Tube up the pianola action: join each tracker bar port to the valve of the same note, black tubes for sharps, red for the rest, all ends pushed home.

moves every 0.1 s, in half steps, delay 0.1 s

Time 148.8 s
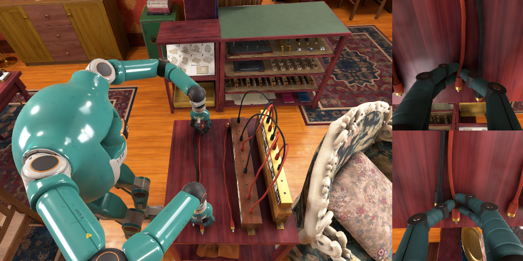C549 R490716325506600499599494509001t500487644i512503646m488508646e446627272 L492715440506600501402505517002t500512645i512495647m488491646e446663500

R501502502e512458519 L501504502
R501498502504500501500e502472508 L500500500494500502500
R501488502513500500500e486486487 L500492500488500501500
R502476506525500499500t500518491i500486492m500486493e471492471 L504478499477498500500
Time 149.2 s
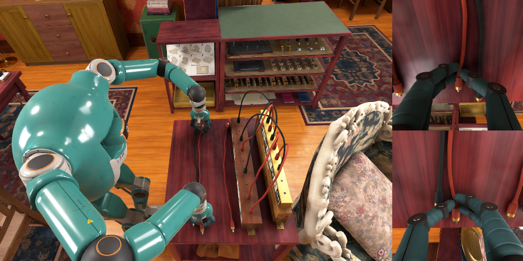C549 R490716325506600500599494509001t500487644i512503646m488508646e448618275 L492715440505600499401505516002t500512645i512495647m488491646e445663500

R501466510535500498500t500512495i500490495m500490496 L506466500465498502500e472486533
R503460516544502495500t500508497i500493497m500493498 L509462504456498505500
R509456522550504494500t500510496i500493496m500492497 L515460508451496504500
R507462525554506493500t500510496 L518464511449496502500
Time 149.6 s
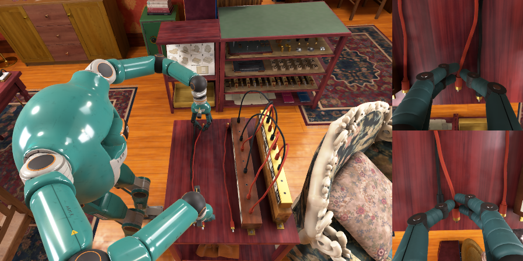C549 R490709328508597525599490506002t500487645i512503646m488509646e440617268 L493709440504597476401507514002t500512645i512495647m488491646e440660507

R511464530554508491500t500509497i500493497m500492497 L523462514448496501500
R514468540553510489500t500511496i500491496m500491496 L528464519448494501500
R517472551553512489500t500509497i500493497m500492497 L536464523450492500500
R521476567550516487500t500511495i500491496m500490496 L547464526452490499500
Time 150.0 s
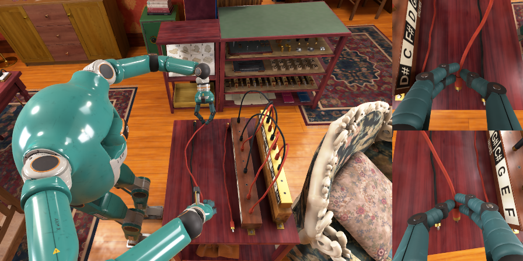C549 R493700336517579559598483495002t500487645i512503646m488509647e431622260 L498700442504581441401510507002t500512645i512495647m488491646e431663512

R524480583548522486500t500514494i500489495m500488495 L555462530454488499500
R528486596546526487500t500516493i500487494m500487494 L561460532456486498500
R531488606544528487500t500518491i500486492m500485493 L566460533458484498500
R532488609544530487500t500520490i500484491m500484492 L570460532460484499500
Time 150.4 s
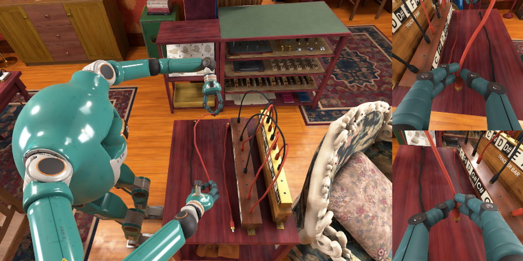C549 R499695354534551579594478473002t500487645i512503647m488509647e431635260 L510691448511555417401511495002t500512645i512496647m488491646e431668509

R530486610542530486500t500521489m500483492 L570460534462484499500
R530486610538532487500i500484491e541600563 L570460532466482497500
R531484614533536491500e549592582 L568460532470480498500
R531486614529538494500e552586601 L568460534473480500500
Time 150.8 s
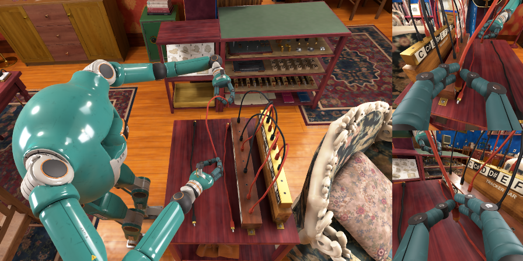C549 R506692378556522580583482447001t500487645i512502646m488508646e439656270 L526681455522529407403509480002t500512645i512496646m488491646e439670502

R529486614525540493500e549580619 L570458532477480500500
R531488614521540494500e540580636 L569460528480478502500
R532486611520538496500e527574648 L567460524481478499500
R530492597518536497500e514560642 L562470507484480501500
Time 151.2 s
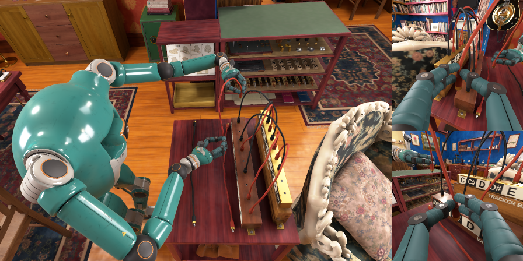C549 R514688402578505562563491423001t500487645i512502646m488508646e449674295 L541671462536512408407504464002t500512645i512496646m488491646e448665496

R531494578516532497500e506542627 L555480482486484502500
R531500558512524499500t500517492i500487493m500486494e500524600 L547492453488488501500
R534504538510518499500t500513494i500490495m500489495e497510576 L541500426492490500500
R536510523506514498500t500509497i500493497m500492497 L535510413494492500500
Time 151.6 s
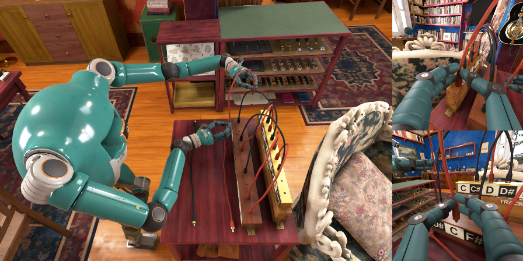C549 R522687419590497543543500410001t500487645i512502646m488508646e451684322 L553666459547502412412498453002t500513645i512496646m488491646e455663489

R536514517504510499500t500505498i500496498m500496498 L530518410496494501500
R534514515502508501500t500505498 L527518421498494501500
R529512512502506501500 L522514439498496501500
R521512508 L515512460t500482492i500513494m500512495
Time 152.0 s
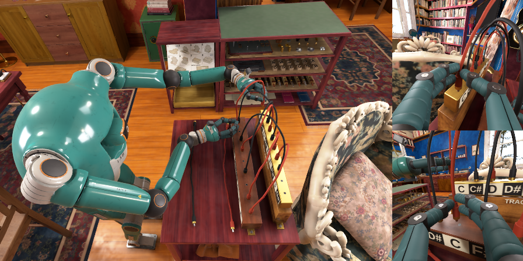C549 R530689423594495534535503406003t500486646i512503646m488508646e450684333 L561669441551499414414497449002t500512645i512496646m488491646e457668480

R514510504500502500500m500496499 L510508478500498500500t500488495i500509496m500507497
R507504502 L504504493t500489496i500508497m500506498
hold
Li500508496
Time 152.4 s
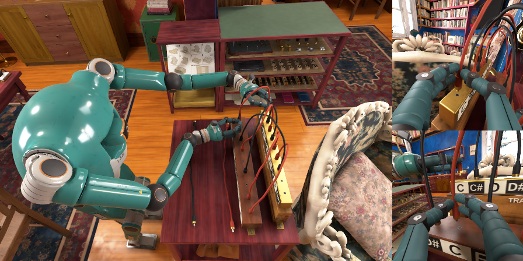C549 R533691424594495533533504406003t500486646i512503646m488509646e450684337 L563670435553498415415496447003t500513646i512495647m488490646e458668476

L500500500
hold
hold
R499504498498500507500 L500504500498500501500
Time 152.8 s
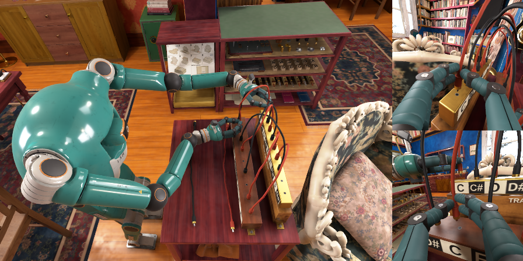C549 R533691424594495533533504406003t500486646i512503646m488508647e450684337 L563670435553498415415496447003t500513646i512495647m488490647e458668476

R498508494496500514500 L501508502
R500512494494500516500 L501510502498500499500
R500512494496500516500 L500510500496500499500
R501510498496500509500 L501512498
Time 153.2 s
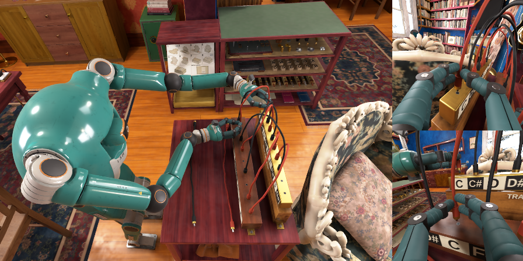C549 R533693423595503532532504405003t500486646i512503646m488508647e451683336 L563672435553497415415496447003t500513646i512495647m488490647e459668475

R504510501 L503510495
R505508503 L503506497
R501506502 L501506498
hold
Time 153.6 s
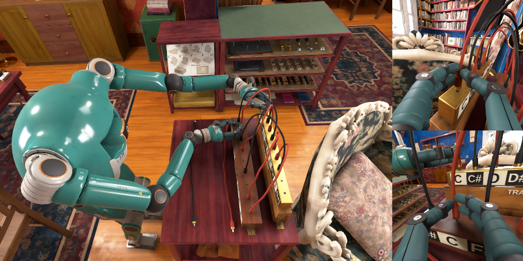C549 R534695423594507532532504405003t500486646i512503646m488508647e451683336 L564674435553496415415495447003t500513646i512495647m488490647e459668473

R500504500 Li500509496m500508497
Lt500486494i500510495m500509496
Lt500484492i500512494m500511495
Lt500481491i500515493m500514494
